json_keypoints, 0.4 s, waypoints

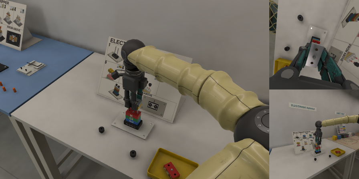R 738 -2 143, 0 0 -100, 100 8 0, 31. Base. Camera 200 -351 744, 65 41 -64, 54 -84 1
{"arm": {"points": [737.9, -2.5, 262.6, 712.0, -4.4, 142.6, 763.2, -0.1, 142.5]}, "base": [0.0, 0.0, 0.000]}

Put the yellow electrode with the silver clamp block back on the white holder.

{"arm": {"points": [738.0, -2.6, 242.0, 727.5, -3.4, 122.1, 747.9, -1.7, 122.0]}, "base": [0.2, 0.0, 0.000]}
